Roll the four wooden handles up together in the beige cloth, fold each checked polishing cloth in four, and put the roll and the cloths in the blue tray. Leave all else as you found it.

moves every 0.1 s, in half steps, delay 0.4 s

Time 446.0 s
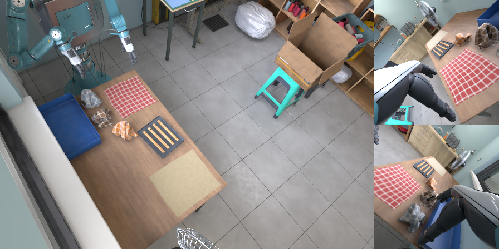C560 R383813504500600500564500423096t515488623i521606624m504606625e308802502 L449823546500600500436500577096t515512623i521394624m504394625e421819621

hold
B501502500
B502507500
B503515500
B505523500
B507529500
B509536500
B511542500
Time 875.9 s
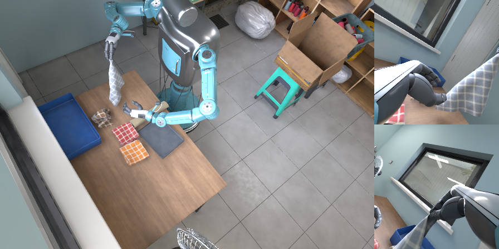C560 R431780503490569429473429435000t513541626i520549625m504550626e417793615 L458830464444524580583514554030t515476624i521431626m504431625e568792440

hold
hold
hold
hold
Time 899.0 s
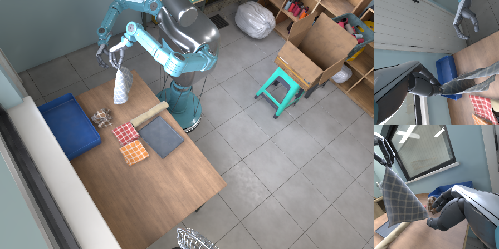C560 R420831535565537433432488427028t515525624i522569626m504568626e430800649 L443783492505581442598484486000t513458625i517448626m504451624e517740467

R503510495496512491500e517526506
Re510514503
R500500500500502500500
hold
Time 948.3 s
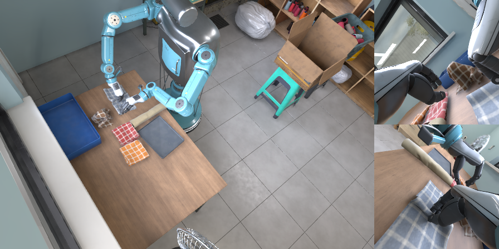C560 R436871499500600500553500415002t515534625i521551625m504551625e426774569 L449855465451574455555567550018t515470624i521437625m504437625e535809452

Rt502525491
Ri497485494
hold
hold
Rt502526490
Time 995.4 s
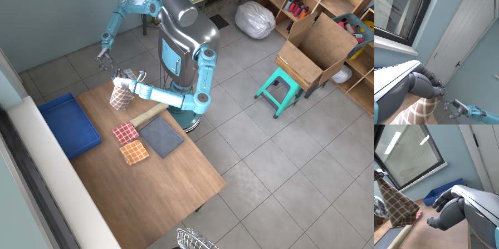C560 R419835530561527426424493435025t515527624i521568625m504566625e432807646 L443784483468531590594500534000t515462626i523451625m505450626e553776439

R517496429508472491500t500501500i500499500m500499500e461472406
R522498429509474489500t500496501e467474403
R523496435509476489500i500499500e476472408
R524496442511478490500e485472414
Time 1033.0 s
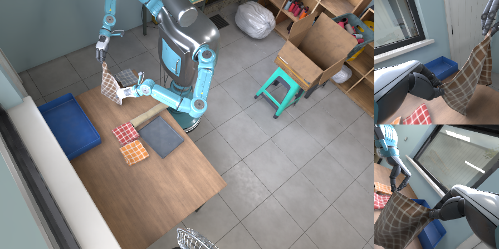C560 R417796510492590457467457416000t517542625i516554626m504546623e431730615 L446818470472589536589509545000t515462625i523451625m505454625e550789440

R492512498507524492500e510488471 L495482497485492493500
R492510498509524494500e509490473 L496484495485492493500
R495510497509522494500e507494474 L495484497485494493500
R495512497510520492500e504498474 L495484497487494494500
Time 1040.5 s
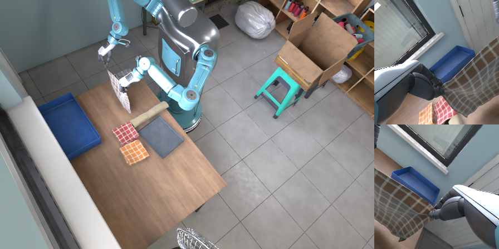C560 R421808517495599486419488442000t517543625i516554626m504546623e427735604 L453808472486599501581511557000t515462625i523451625m505454625e538777443

R507504504e496510500
L502500501
hold
hold
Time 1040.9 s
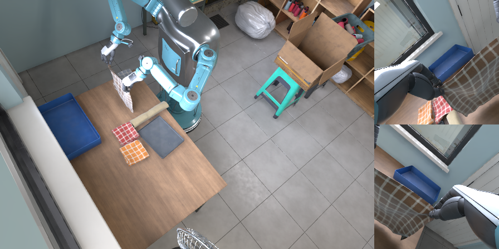C560 R424809520496599486419489442000t517543625i516554626m504546623e426738606 L456810475486599501581511558000t515462625i523451625m505454625e539777442

L500500500
hold
hold
hold
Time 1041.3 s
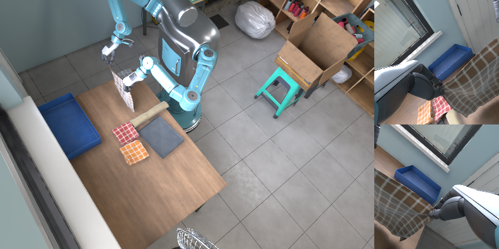C560 R425809520496599487419489442000t517543625i516554626m504546623e425738606 L457810475487599501581510557000t515462625i523451625m505454625e539777442

hold
hold
hold
hold
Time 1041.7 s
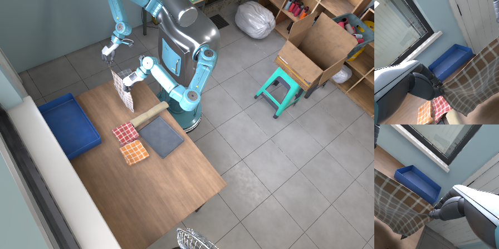C560 R425809520496599487419489442000t517543625i516554626m504546623e425738606 L457810475487599501581510558000t515462625i523451625m505454625e539777442

hold
hold
hold
hold
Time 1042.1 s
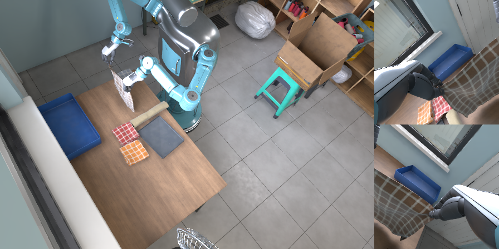C560 R425809520496599487419489442000t517543625i516554626m504546623e425738606 L457810475487599501581510558000t515462625i523451625m505454625e539777442

hold
hold
hold
hold
hold
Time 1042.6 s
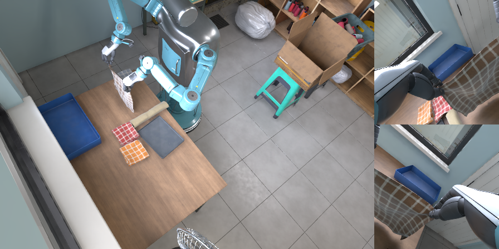C560 R425809520496599487419489442000t517543625i516554626m504546623e425738606 L457810475487599501581510558000t515462625i523451625m505454625e539777442

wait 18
R495510497501500498500 L495508497
R490518494504500498500 L491518492501498498500
R486522489 L486520489
R484518488501500498500 L484516488501500498500
R482514487501500498500 L482514487
R477512484501500498500 L477514484501500498500
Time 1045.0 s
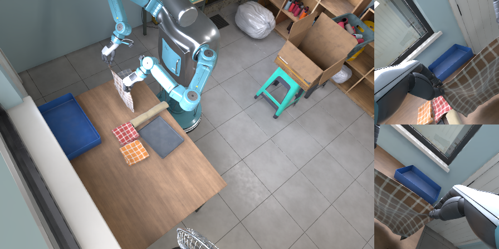C560 R424811519497599487419490442000t517543625i516554626m504546623e425739605 L456811474487599501581510558000t515462625i523451625m505454625e539778442

R474512482 L474512482
R470514480501500498500 L471512478
R469514479e498510480 L470514477500500500500
R468514476 L468514476501500498500
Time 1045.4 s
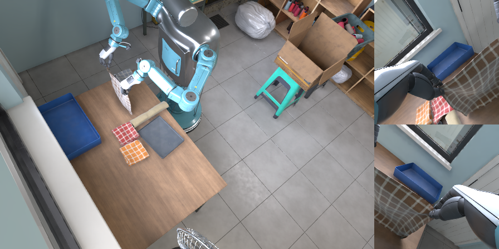C560 R420814517498599489419492442000t517543625i516554626m504546623e424742602 L452814472488599502581508558000t515462625i523451625m505454625e537780443

R466514475501500498500e491524483 L466514475e484500507
R464516474e488534486 L463516476e480500509
R462518474 L462516474500500500500
R462518474500500500500 L463518473501500498500
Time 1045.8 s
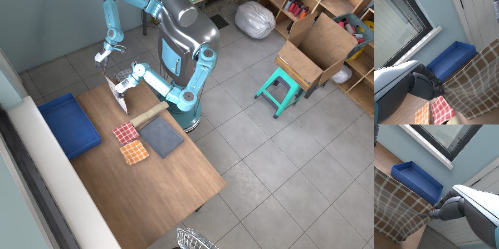C560 R413818511500599490419494442000t517543625i516554626m504546623e423744598 L445818466490599503581507558000t515462625i523451625m505454625e534781444

R463518473 L463518473
R461518472 L461520472
R461518472 L461520472
R461518472 L463518473
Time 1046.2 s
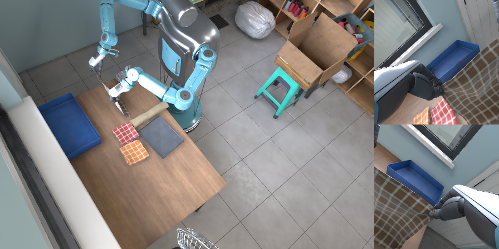C560 R406821507501600491419495442000t517543625i516554626m504546623e421750594 L438821462491600503581506558000t515462625i523451625m505454625e530782446

R467520478 L469518479
R475522483 L475520483499500502500
R484526488495500504500e501512487 L484526488496500507500
R491530492492500509500e499514495 L491532492494500510500e505516499
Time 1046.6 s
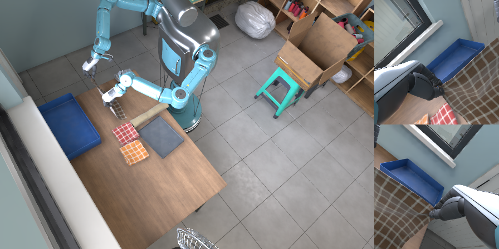C560 R398825500501600491419495442000t517543625i516554626m504546623e421756588 L430825456491600504581505558000t515462625i523451625m505454625e524784450

R497534498493500512500e496520500 L496536495493500512500
R498534499493500512500e495524501 L498532499493500512500
R501532503494500510500 L502534501492500509500
R502530504492500509500 L503528502492500509500
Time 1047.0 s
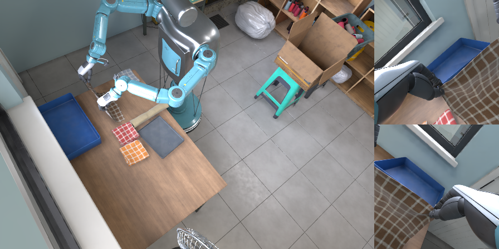C560 R393830497499599489419493442000t517543625i516554626m504546623e420759585 L425830452489599502581508558000t515462625i523451625m505454625e523787451

R504526505492500509500e490536513 L507526504492500509500
R509524505494500510500 L506524506494500510500
R505516503496500507500 L505516503496500507500
hold
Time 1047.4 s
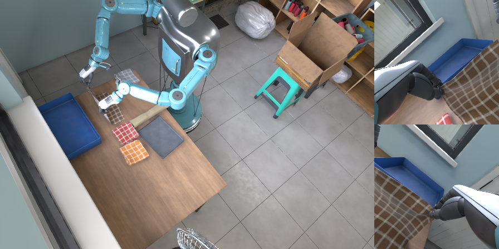C560 R392837497491598484420483443000t517543625i516554626m504546623e419765586 L424837452481598497580517557000t515462625i523451625m505454625e525792450

L500500500
hold
hold
hold
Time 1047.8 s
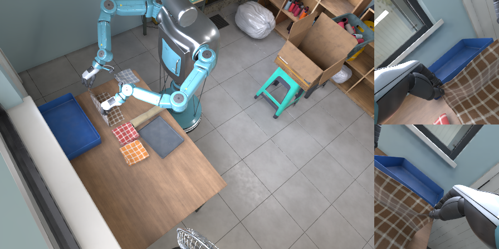C560 R393841497486597480421476443000t517543625i516554626m504546623e418769587 L425841452475597493579524556000t515462625i523451625m505454625e527795450

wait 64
R510504506497500505500 L509504505497500505500
R521508512492500509500 L517510510495500509500
R526512516491500511500 L521514512491502511500
R525516517490502513500 L522516513490502513500
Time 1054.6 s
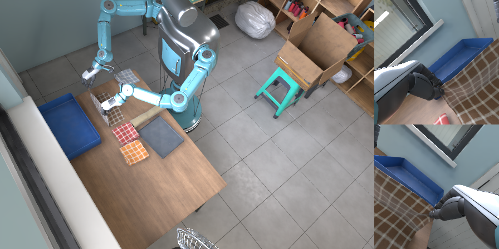C560 R393841497486597480421476443000t517543625i516554626m504546623e418769587 L425841452475597493579524556000t515462625i523451625m505455625e527795450

R526520518489502514500 L524520515492500514500
R529524518489500514500 L527522517492500514500e528524496
R529528518489500514500 L528528519489500514500e529528499
R528532519489500514500 L531534519489500514500
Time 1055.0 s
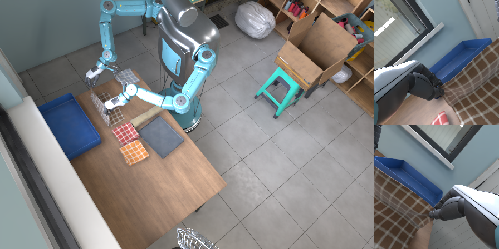C560 R397843500478594474423467446000t517543625i516554626m504546623e417773591 L429843455468594488577534554000t515462625i523451625m505455625e532799449

R528538519489500514500e504540498 L531538519491500515500
R529540518491500515500e506540494 L529540518489500514500
R527542517492500514500 L525542517490500513500
R524542515491500511500 L521542515493500512500
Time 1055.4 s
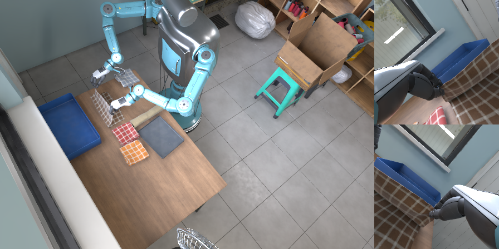C560 R403849504468588466427454449000t517543625i516554626m504546623e416782593 L435849458458589481573546551000t515462625i523451625m505455625e539806449

R521540512492500509500e510558506 L521540512494500510500
R517538510495500509500 L517538510492500509500
R513534510496500507500 L513534510493500508500
R509530508497500505500 L511530509
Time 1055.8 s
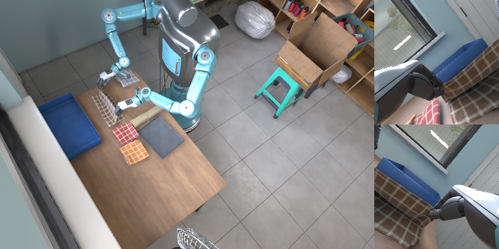C560 R409857507459582460432444453000t517543625i516554626m504546623e418791592 L440857462449583475568556548000t515462625i523451625m505455625e544814451

R508528507498500503500 L509528508498500503500e503512507
R507524504498500503500 L506526506
R505516503 L503514502499500502500
hold
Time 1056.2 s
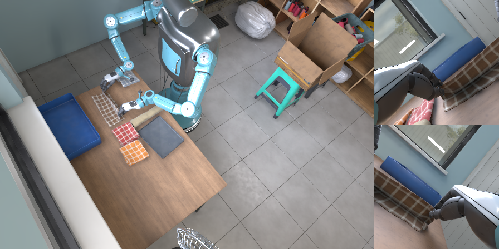C560 R412865509455579457435439455000t517543625i516554626m504546623e420800592 L443865464445579472565561545000t515463625i523451625m505455625e546820454

hold
hold
hold
hold
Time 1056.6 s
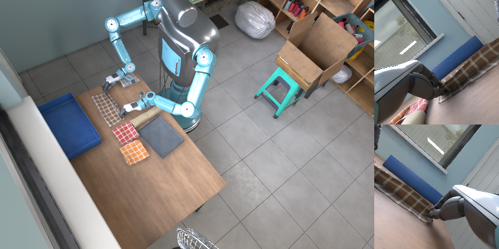C560 R413868510454577457436437455000t517543625i516554626m504546623e421803592 L444868464444578471564563545000t515462625i523451625m505455625e547821455

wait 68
R495490497501500498500 L495490497501500498500
R491480495502500497500 L491480492502500497500
R487474494504500498500 L489474491502500497500
R488474493504500498500e491470499 L489472491502500497500
R487474490503500495500 L487472490503500495500
R486472489504500493500 L486472489504500493500
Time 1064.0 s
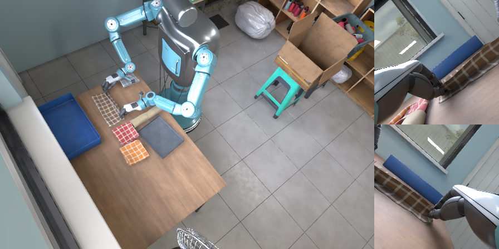C560 R412866509455578457435438455000t517543625i516554626m504546623e420801593 L443866464445579472565561545000t515462625i523451625m505455625e546820454

R482472487505500491500 L484472488507500492500
R481470486506500490500 L481470486507500492500
R477468484508500491500 L477468484506500490500
R476468481508500491500 L475468483507500488500e477462488
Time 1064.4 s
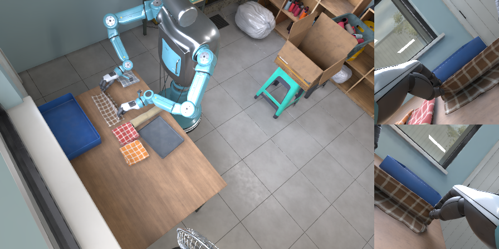C560 R409861508457581459434441453000t517543625i516554626m504546623e419795593 L441861462447581473566559547000t515462625i523451625m505455625e544816452

R473470479509500489500 L473470479509500489500e474460489
R470474477510500487500 L471474475509500489500
R466476475511500486500e499462486 L467478473509500485500
R461478472509500485500e501462482 L462478470510500483500
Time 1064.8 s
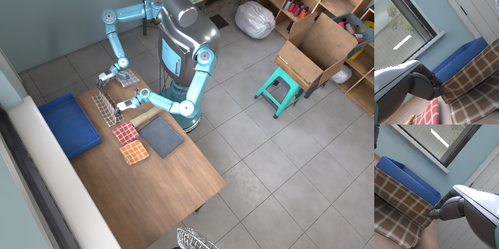C560 R405854504464586464429449450000t517543625i516554626m504546623e417789593 L436854458454586478571550550000t515462625i523451625m505455625e540810450

R459484471510500483500 L459480468512500484500
R459488468512500484500 L459486468512500484500
R464496471510500487500 L465496472510500487500
R476506481505500491500 L476506481507500492500
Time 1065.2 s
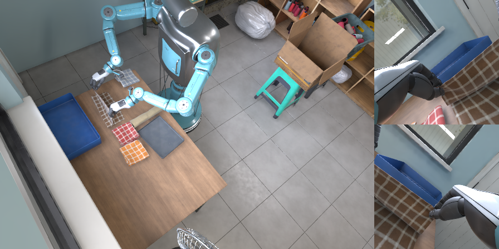C560 R399849499472591470425459447000t517543625i516555626m504546623e417781590 L430850454462591484575541552000t515462625i523451625m505455625e534802449

R506510506498500503500 L507510504498500503500
R536508526491500515500e493514524 L536508526489500514500
R547508535486500519500e491520530 L548510533486500519500
R541514532486500519500 L542514530486500519500
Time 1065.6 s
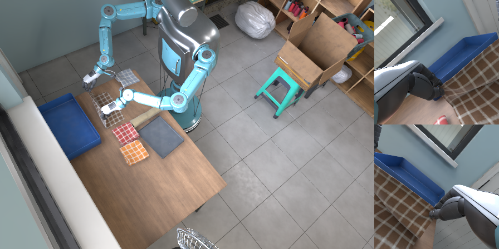C560 R391848493482596477422472445000t517543625i516554626m504546623e419778585 L422848448472596491578528555000t515462625i523451625m505455625e526798452

R535524528487500518500 L535524528487500518500e535534500
R532532524488500516500 L531530526488500516500
R529532522489500514500 L529532522491500515500
R525532520490500513500 L527532521493500512500
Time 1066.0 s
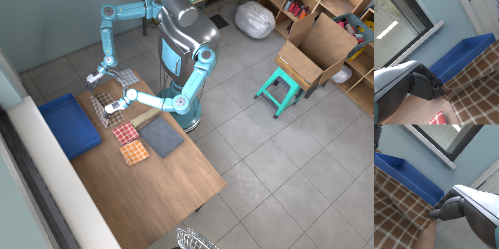C560 R398850498473592470425460447000t518543625i516554626m504546623e417783590 L429850452463591484575540553000t515462625i523451625m505455625e535805449

R523530516491500511500 L522530518492500509500
R520528517494500510500e507528497 L521530515492500509500
R519528514495500509500e508524495 L519530514494500510500
R518528513495500509500e508528495 L518528513495500509500
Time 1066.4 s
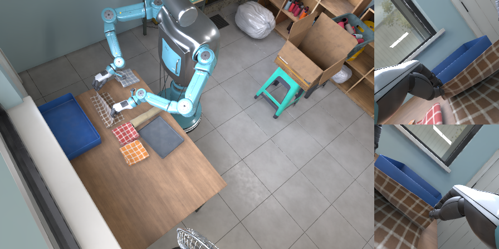C560 R404856503463585463430448451000t518543625i516554626m504546623e418791592 L435856457452585477570552549000t515462625i523451625m505455625e541812451

R514526511496500507500e508528498 L514526511496500507500
R513526510497500505500e508526498 L514526511497500505500
R513524510495500504500e509522496 L513524510495500504500
R513522510495500504500 L511524509495500504500
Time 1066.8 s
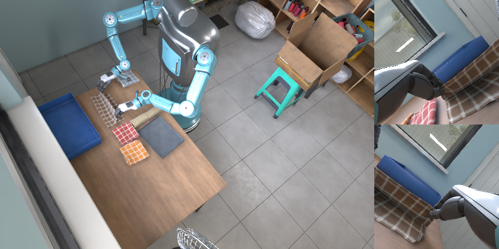C560 R408862507456580458435440454000t518543625i516554626m504546623e420798592 L440862461446580473565560546000t515462625i523451625m505455625e545818453

R508514507498500503500 L506514506
hold
hold
hold
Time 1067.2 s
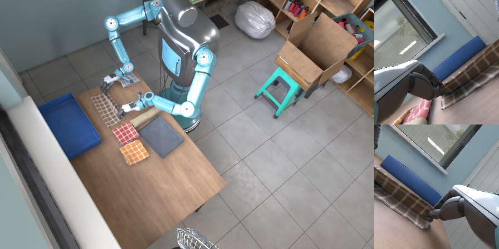C560 R411867508454577456437436455000t518543625i516554626m504545623e421802591 L442867463443577471563564544000t515462625i523451625m505455625e546822456

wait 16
Rm500499499 Lt502478491i496515493m500504497
Rt499513494i504488495m500504500 Lt501485495i497507497m499498499
Rt498498498i504500498m500510501 Lt500498498i498495500m499489501
Rt497488499i502509499m500514501 Lt499507500i499487501m499487501
Rt496487499i501509499m500514502 Lt500509500i499486500m500485501
Rt498489500i501509500 Li499490499
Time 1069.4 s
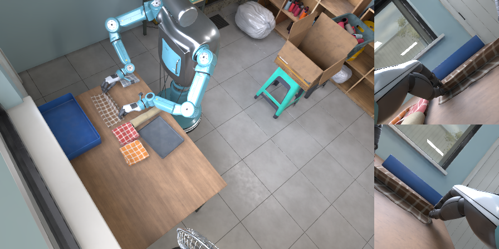C560 R411868509453576456438436456000t518543625i518554626m504546623e421803591 L442868463443576470563564544000t516462625i523450626m505454624e546822456

Rt499496500i501503500 Li499496499m500495500
Lt500501500i500499500m500499500
Li500501500
Li500501500
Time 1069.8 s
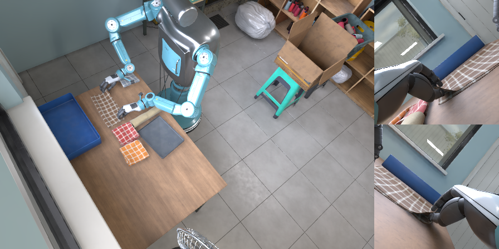C560 R411868509453576456438436456014t515532624i521562625m504561625e421803591 L442868463443576470563564544015t515468625i521438626m504439625e546822456

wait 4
R505500503 L507500504
R512500507499500502500 L513498510499500502500
R514500511 L516498512
R516500512e502514513 L516498512499500502500e507500497
R519498514499502502500e503516518 L519500514499500502500e508500498
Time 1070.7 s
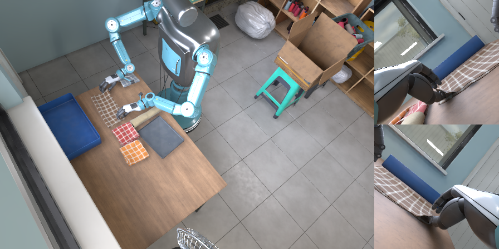C560 R411868509453576456438436456018t515530624i521564625m504563625e421803592 L443868463443576470563564544019t515470625i521437625m504437625e547822456

R522498518e503516518 L520498517e512502500
R522494518 L524496519e512504500
R522494518 L522492518e513502498
R519490514502500497500 L518488513501500498500e510498495
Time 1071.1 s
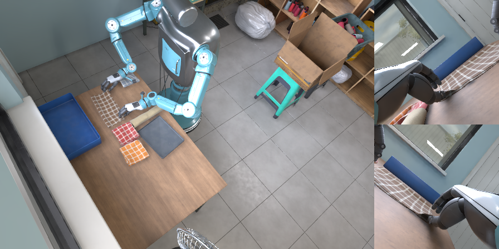C560 R415868511452576456438435456018t515530624i521564625m504563625e422806594 L446868466442575470562565543019t515470625i521437625m504437625e549823456

R516484512503498495500 L514484511503500495500e507492492
R511478509503500495500 L513480510506500494500
R509476508503500495500 L509476508505500496500
R509476505503500495500 L507476504503500495500
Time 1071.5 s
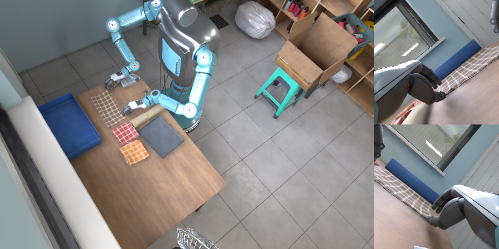C560 R420866515452576456438435456018t515530624i521564625m504563625e422807596 L451866470442576470562565544019t515470625i521437625m504437625e552823455

R505476503503500495500 L504476505503500495500
R503476502503500495500 L502476504502500497500
R502478501502500497500 L502478501502500497500
R500488500 L500486500
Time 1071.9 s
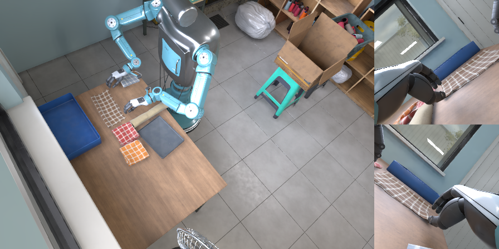C560 R422862517455578457436438455018t515530624i521564625m504563625e420803599 L453862472444578472564562545019t515470625i521437625m504437625e553821453

R500496500
L500500500
hold
R498500499502498501500t500497500i500504500m500504500 L503500499t500503500i500497500m500497500
